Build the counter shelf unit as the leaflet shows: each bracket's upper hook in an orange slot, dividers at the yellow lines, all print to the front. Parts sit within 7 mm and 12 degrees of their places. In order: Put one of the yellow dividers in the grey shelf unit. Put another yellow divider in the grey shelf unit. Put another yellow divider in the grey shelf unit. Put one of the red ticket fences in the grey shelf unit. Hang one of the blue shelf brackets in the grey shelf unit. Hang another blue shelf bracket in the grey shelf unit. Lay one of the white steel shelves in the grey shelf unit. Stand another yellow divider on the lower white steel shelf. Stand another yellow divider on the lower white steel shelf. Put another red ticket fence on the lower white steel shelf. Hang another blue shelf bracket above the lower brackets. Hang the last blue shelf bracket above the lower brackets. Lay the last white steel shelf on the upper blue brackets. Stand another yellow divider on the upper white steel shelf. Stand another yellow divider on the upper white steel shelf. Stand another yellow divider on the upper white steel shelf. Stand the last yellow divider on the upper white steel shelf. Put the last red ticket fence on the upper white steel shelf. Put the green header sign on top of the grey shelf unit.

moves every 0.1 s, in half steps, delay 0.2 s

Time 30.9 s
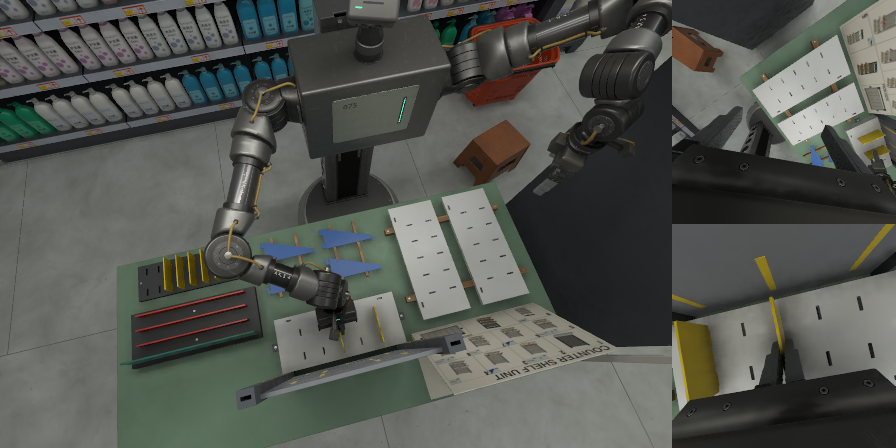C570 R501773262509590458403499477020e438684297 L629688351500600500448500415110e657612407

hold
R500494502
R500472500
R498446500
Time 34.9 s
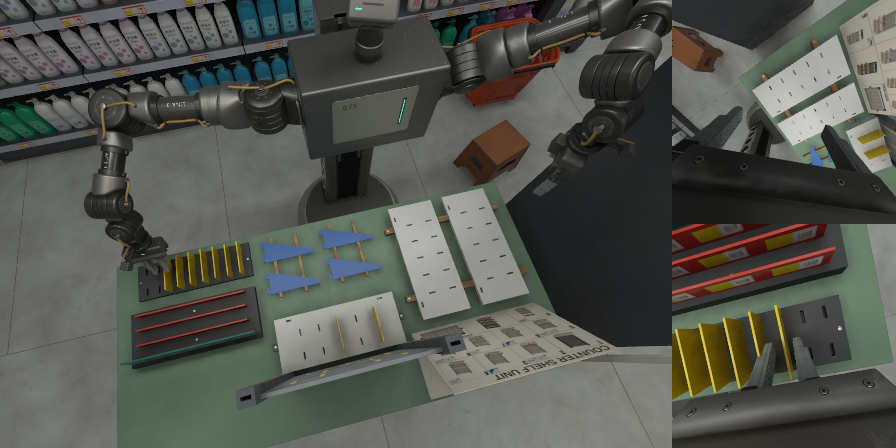C570 R358767309508593463403500477026e361675390 L629687351500600500448500415110e656612407

R502556498
R500544500500500498500
R500526502
hold
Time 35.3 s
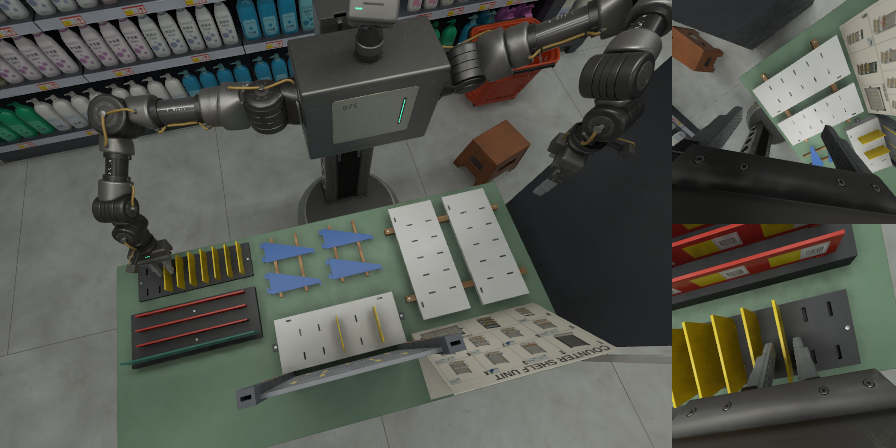C570 R359776309509593464403500477026e361676384 L629687351500600500448500415110e656612407

hold
R500498500500500500474
hold
hold
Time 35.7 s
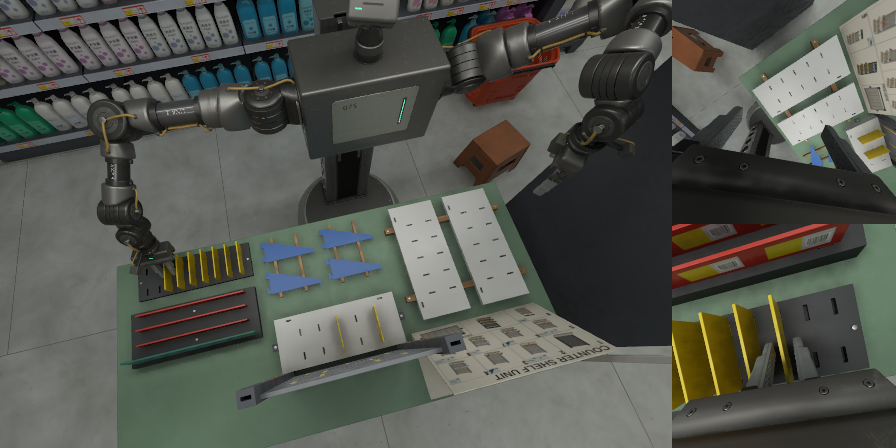C570 R359778309509593463403500477026e361676384 L629687351500600500448500415110e656612407

hold
hold
hold
hold
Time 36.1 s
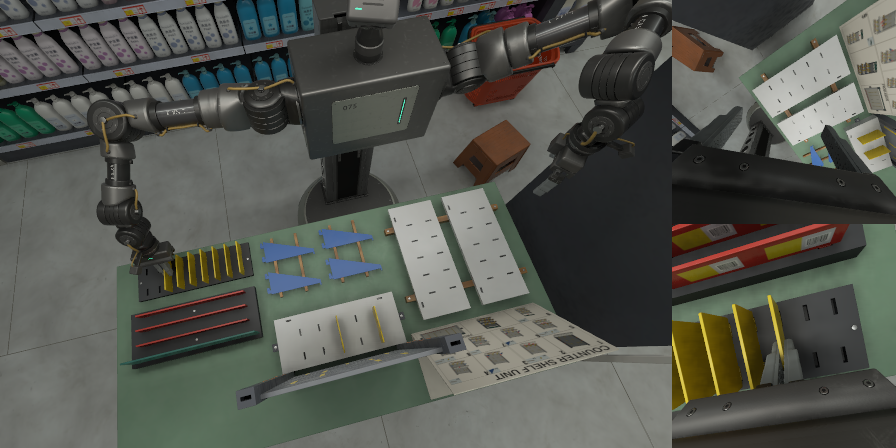C570 R359778309509593464403501477003e361676384 L629687351500600500448500415110e656612407

hold
R502472498
R504440496e499500532
R507414489
R516404478
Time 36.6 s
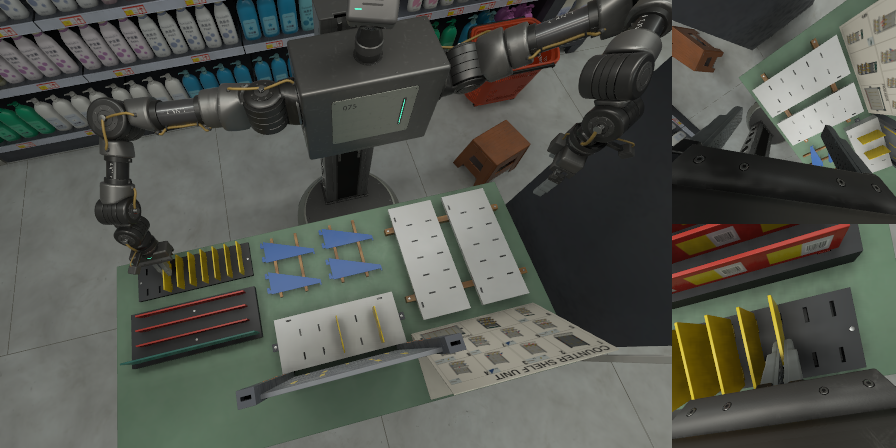C570 R359772308509593463403500477003e361675387 L629687351500600500448500415110e656612407

R534412458
R556430442
R576450436
R590464440
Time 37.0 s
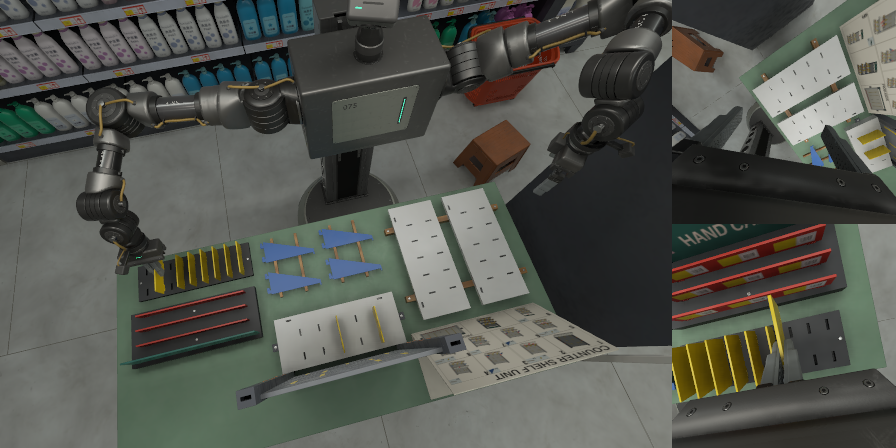C570 R366754301509593463403500477003e361673385 L629687351500600500448500415110e656612407

R597472449
R602474455
R604478459
R608480460
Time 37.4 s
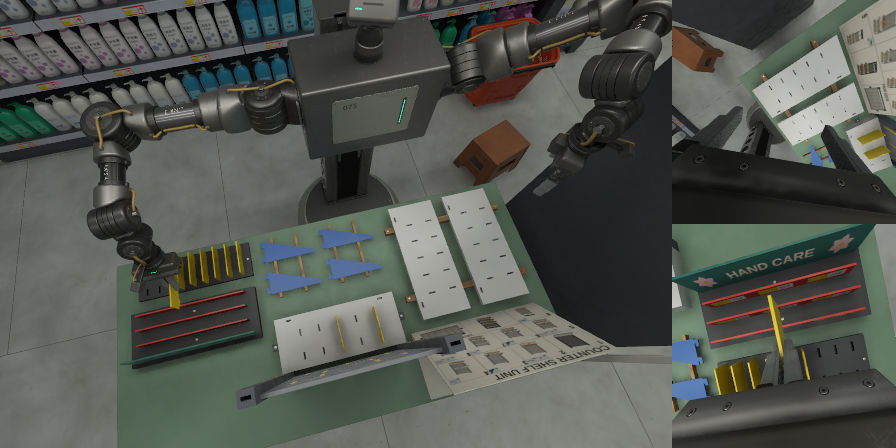C570 R385747290509593464403500477003e362672372 L629687351500600500448500415110e656612407

R607484462
R607486462
R609488464e536486408 Le500500500
R609492464
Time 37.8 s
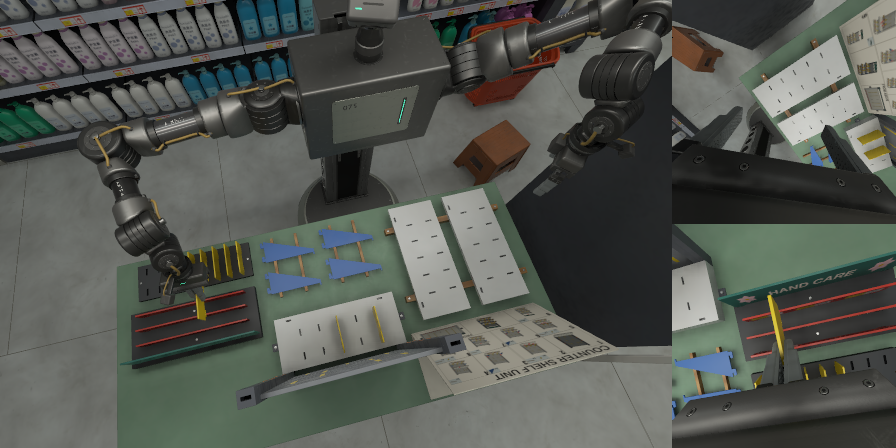C570 R408744281509593463403500477003e367670356 L629687351500600500448500415110e656612407

R606494461
R609500462
R608504460
R606508459
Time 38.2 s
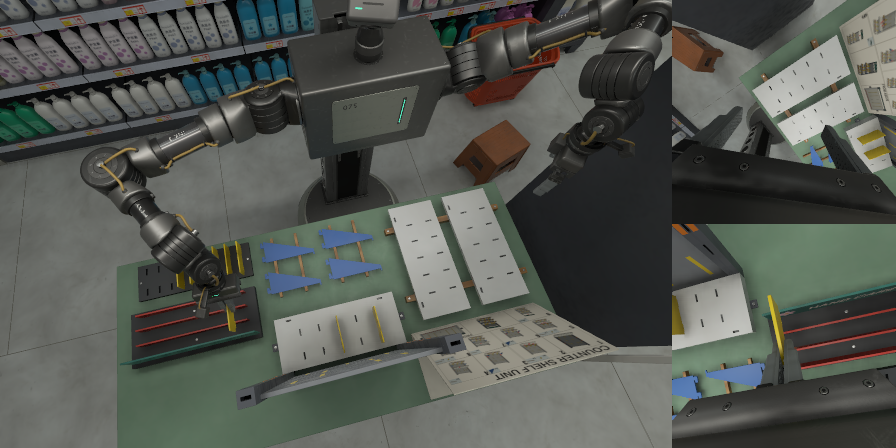C570 R430743273509593464403500477003e377667336 L629687351500600500448500415110e656612407

R604514457
R600520457
R598528455
R594540456e589512430
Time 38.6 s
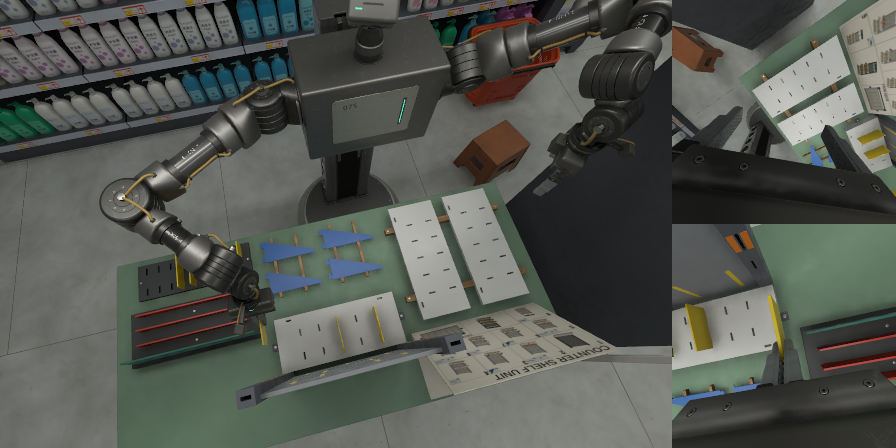C570 R452746264509593464403500477003e394668317 L629687351500600500448500415110e656612407

R582554461e581520447
R565562469e568534463
R536560482
R513548493
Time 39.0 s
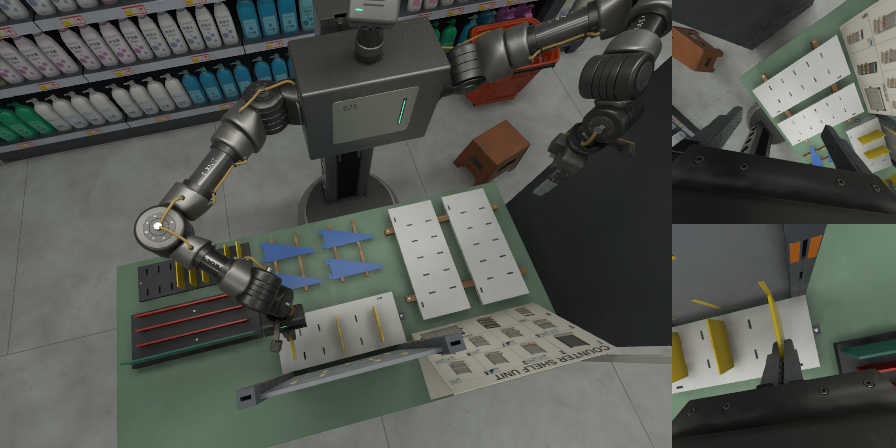C570 R470756256509593464403500477003e411673306 L629687351500600500448500415110e656612407

R500528500
hold
R498500500
hold
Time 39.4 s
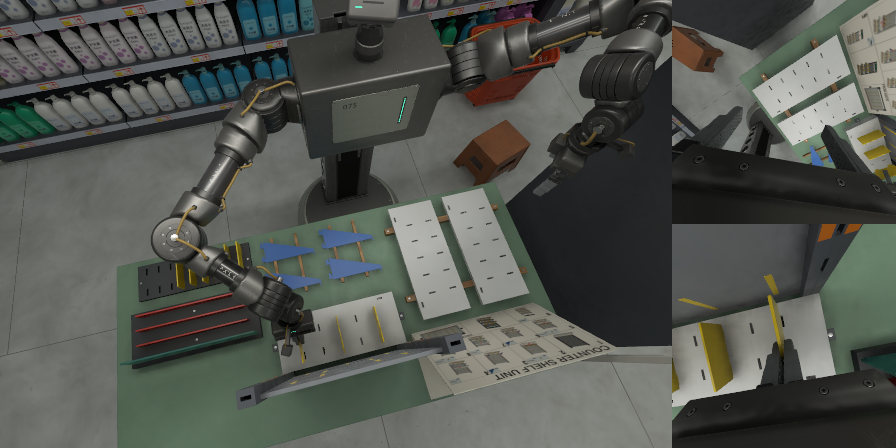C570 R472763255509593463403500477003e413677305 L629687351500600500448500415110e657612407

R498502500
R498518500500500502500
R500536500
R500542500
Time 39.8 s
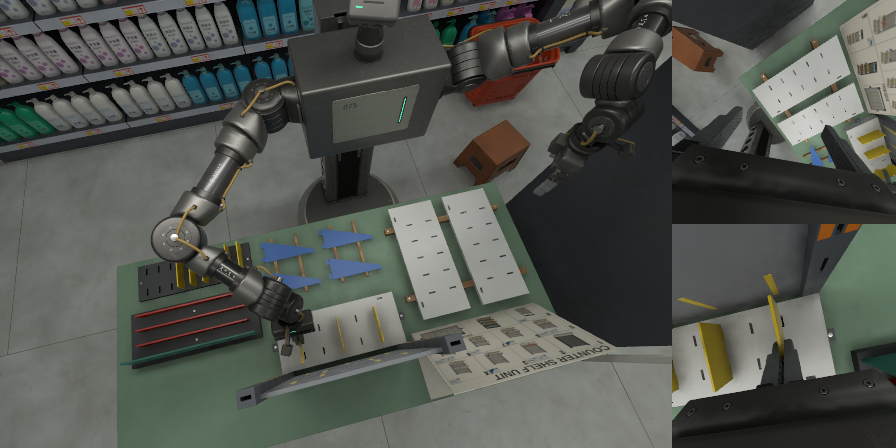C570 R471765255509593464403500477003e414678305 L629687351500600500448500415110e657612407

R500536498
R500528500
R500522500
hold
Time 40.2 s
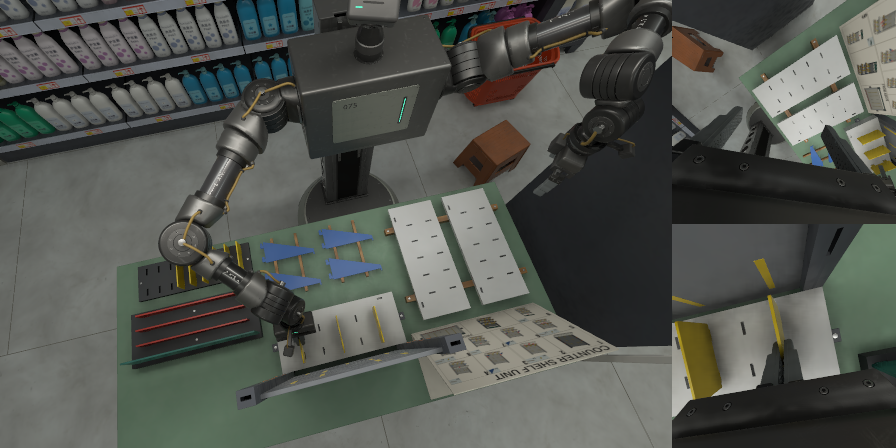C570 R472772255508593464403500477003e415682305 L629687351500600500448500415110e657612407

R500504500
hold
hold
R498502500500500500523
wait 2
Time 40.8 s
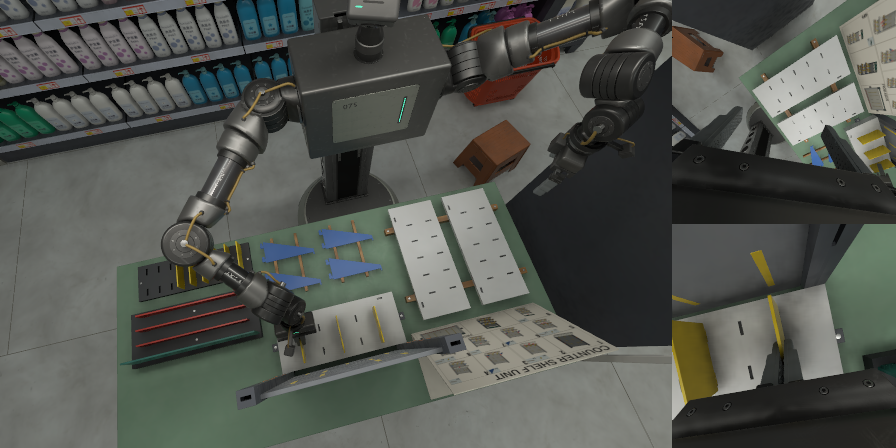C570 R472774255509593463403500477003e415683305 L629687351500600500448500415110e657612407

hold
hold
hold
R502484502
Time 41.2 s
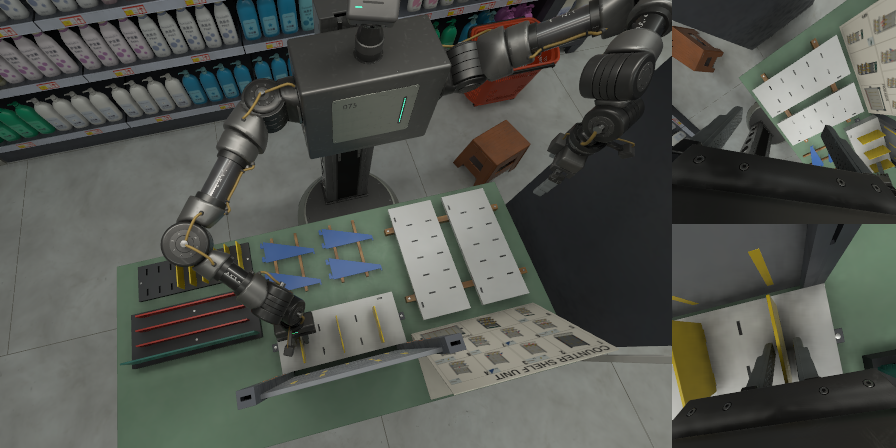C570 R471774255508593463403500477026e415683305 L629687351500600500448500415110e657612407

R502456500
R496428500502502500500
R490406503502506500500
R477400509504516498500
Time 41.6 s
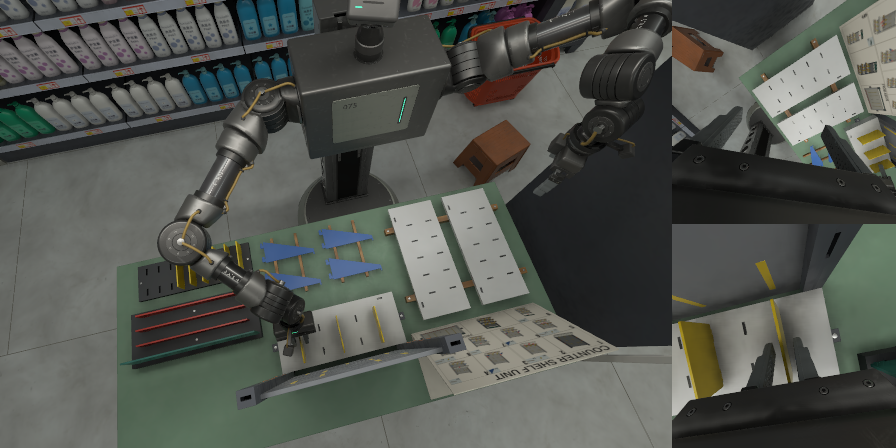C570 R471766255509593464403500477026e414679305 L629687351500600500448500415110e657612407

R457410515506526495500e469442513
R440428518505534493500
R430446522507538493500
R424460522507540493500e455464531
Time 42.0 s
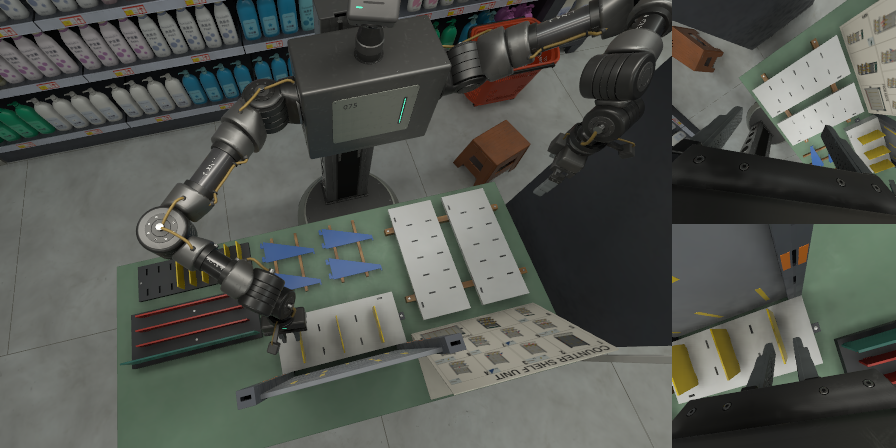C570 R464747258506593465400504493026e407668308 L629688351500600500448500415110e656612407

R418470525507538493500e450468538
R408478528507538493500e443472546
R398488529509538493500e439480553
R392494526509538491500e440490557
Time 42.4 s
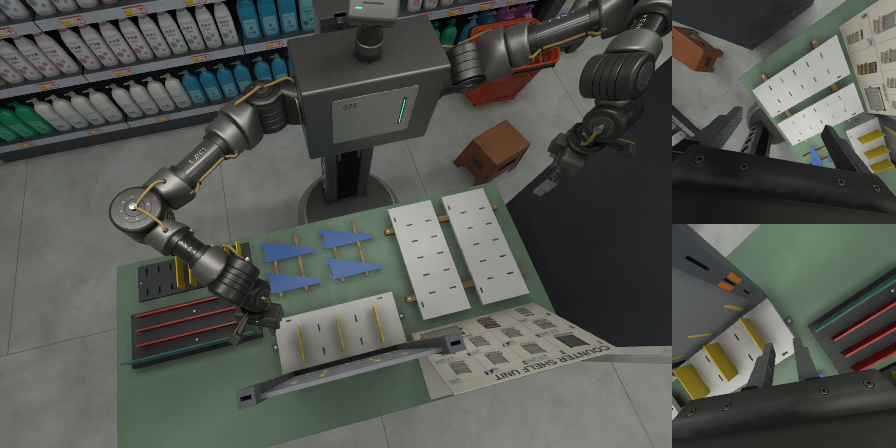C570 R446740263501595468403509522026e396662316 L629688351500600500448500415110e657612407

R392502522509538491500
R393510517509538493500
R399514511510538495500
R406516504510536495500
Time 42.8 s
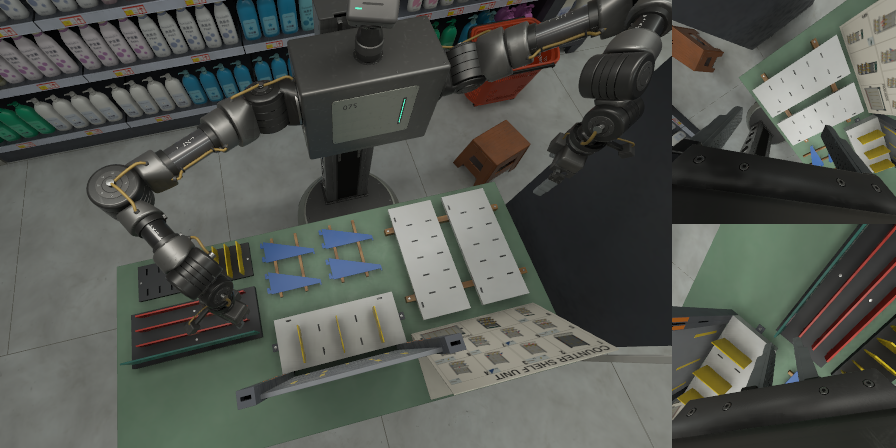C570 R424741267499597474413512548026e384662328 L629687351500600500448500415110e656612407

R413516499510536495500
R421518494512538495500
R428520490512538495500
R432522487512538495500
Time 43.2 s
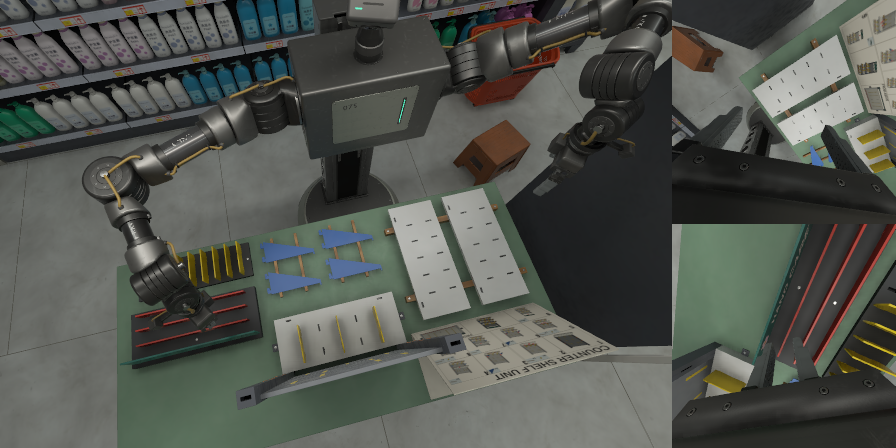C570 R405744268498598482430511570026e380664332 L629687351500600500448500415110e656612407

R436524485512536497500
R440530482512536497500
R442534480510536497500
R446546482510536497500
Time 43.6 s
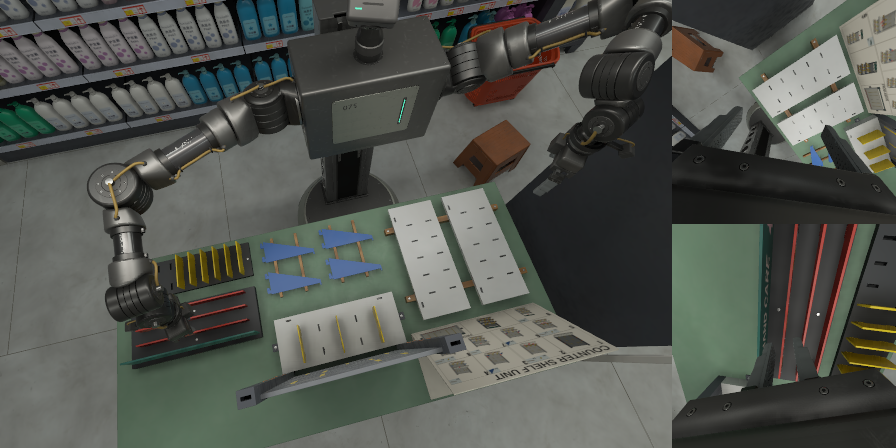C570 R392749264498600492452506587026e384666328 L629687351500600500448500415110e656612407

R452560481510534497500
R462564484508526497500
R479554490504514500500
R490536497502506500500
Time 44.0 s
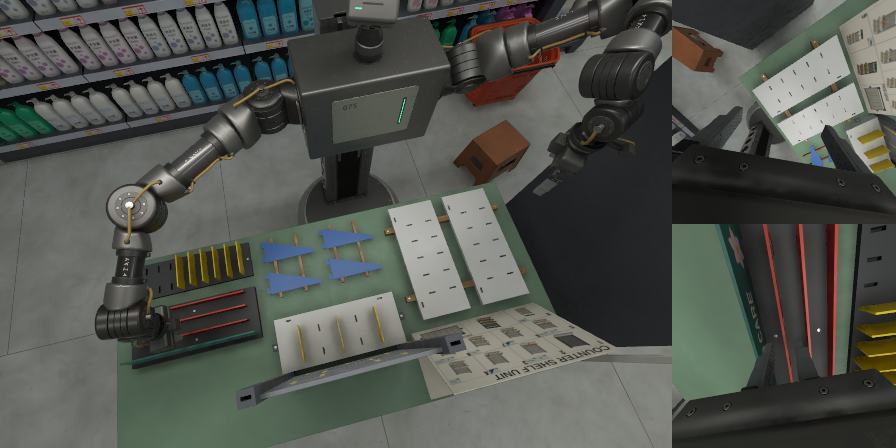C570 R381761261500600499474501597026e393673318 L629687351500600500448500415110e656612407

R496516500
hold
hold
hold
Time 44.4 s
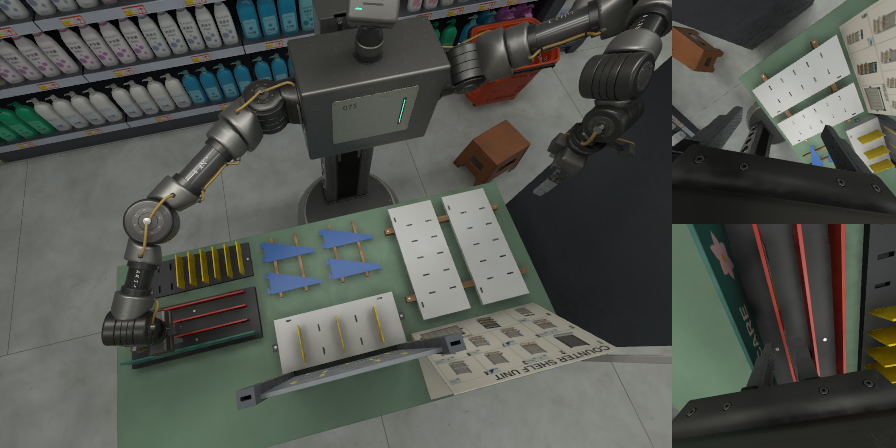C570 R380766260500600500476500597026e396676316 L629687351500600500448500415110e656612407

R500524500
R500548500
R500556500500500502500
R500546498
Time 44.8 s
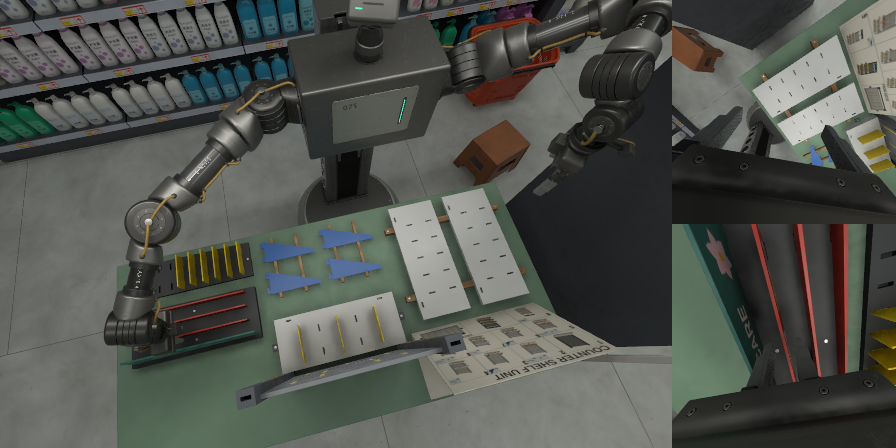C570 R380771260500600500476500597026e398680315 L629687351500600500448500415110e656612407

R500526500
hold
hold
R500500500498500500474
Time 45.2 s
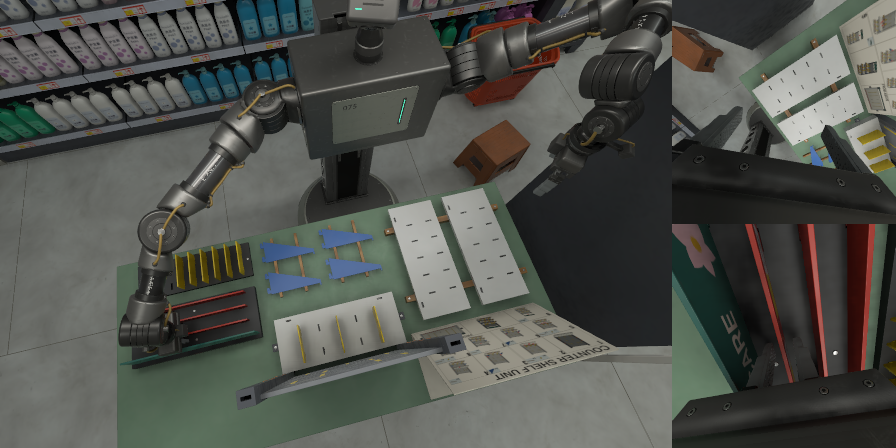C570 R380777260499600500476500597026e400684314 L629687351500600500448500415110e656612407

hold
hold
hold
hold
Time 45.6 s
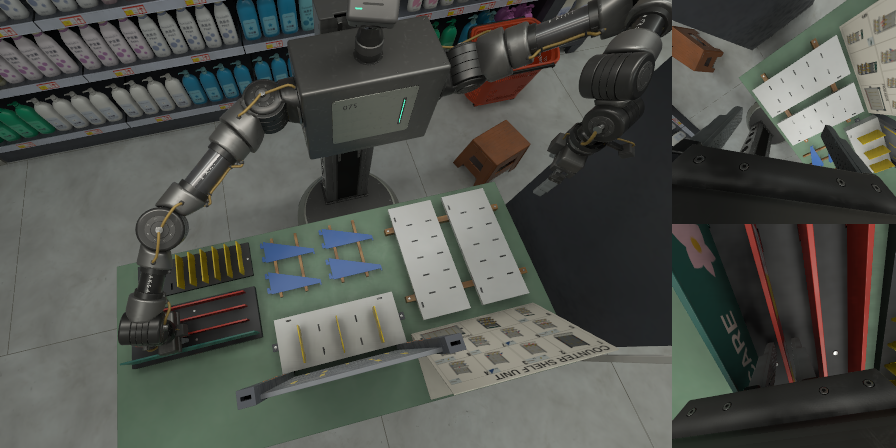C570 R380777260499600499476500597008e399684315 L629687351500600500448500415110e656612407

hold
R500496500
R500478500e490476503
R500456500e485466506
R500440502e481462508
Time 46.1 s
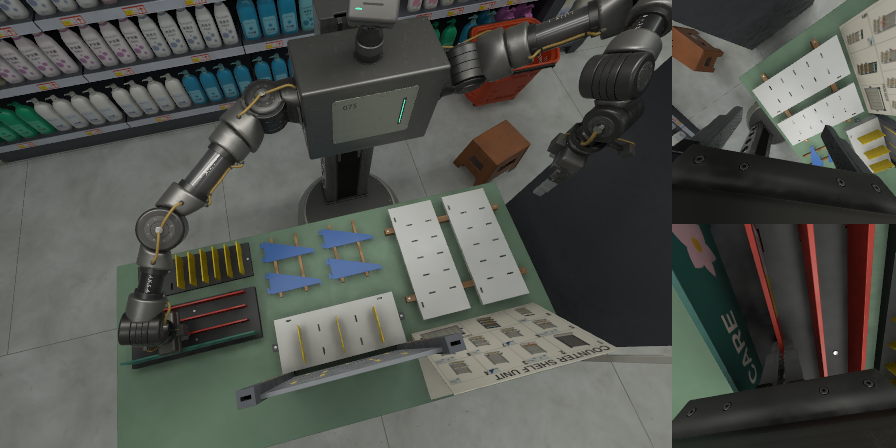C570 R380776260499600500476500597004e398682315 L629687351500600500448500415110e656612407

R500436502e483460506
R500444502
R500458500
R500478500
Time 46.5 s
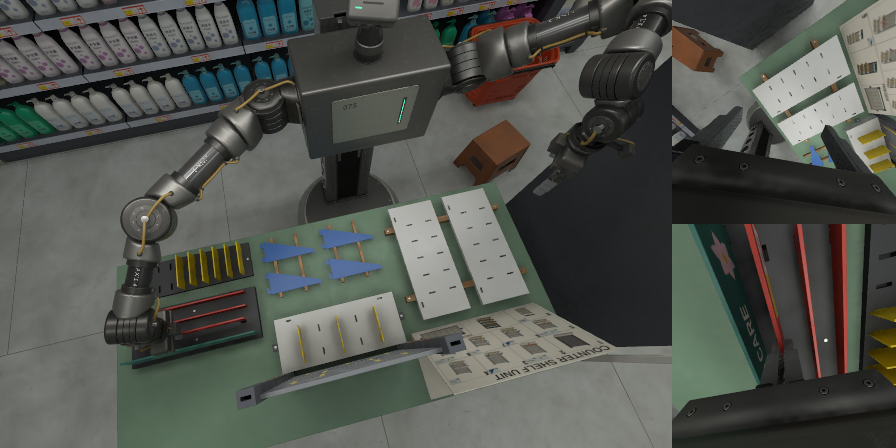C570 R380763260499600499476501597004e394674317 L629688351500600500448500415110e656612407

hold
R500500500
hold
R504500502
R525498509
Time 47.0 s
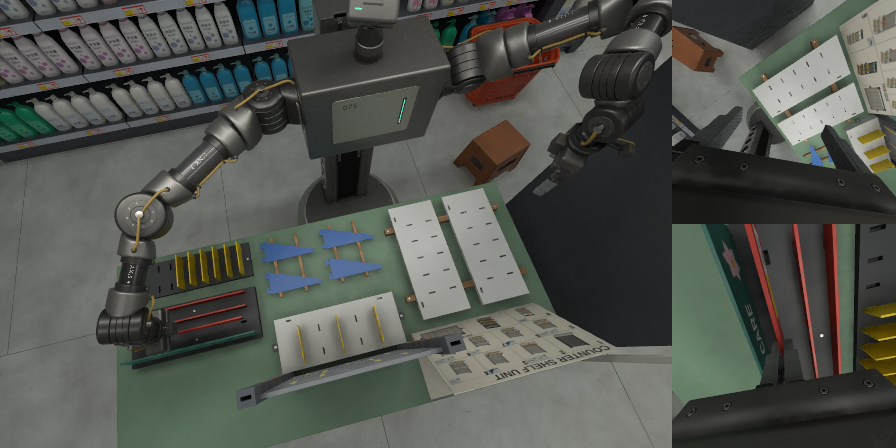C570 R380761260499600499476500597004e394672317 L629687351500600500448500415110e656612407

R550494521502500500500
R576490530502500498500
R592490536e474482525
R601490538502500498500e483480514
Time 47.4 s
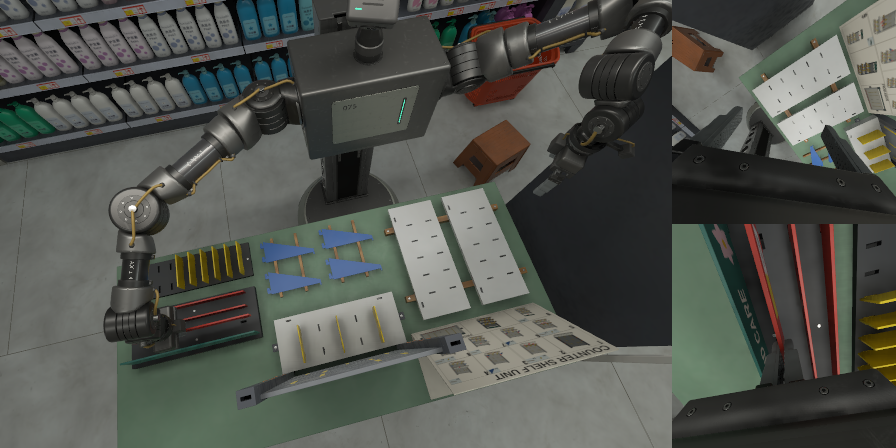C570 R389760264499600500477500597004e390671321 L629687351500600500448500415110e656612407

R603488537e494482505
R602486535e506482495 Le500502500
R604486533e513484489
R606486533e518486482
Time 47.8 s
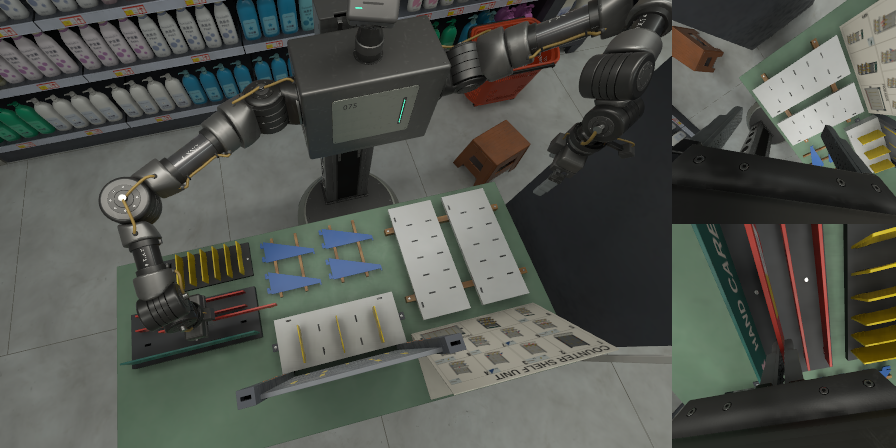C570 R410757271500600500477500597004e388667323 L629687351500600500448500415110e657612407

R606486529e531478473
R607486527502498498500e541476466
R605488525
R607488523
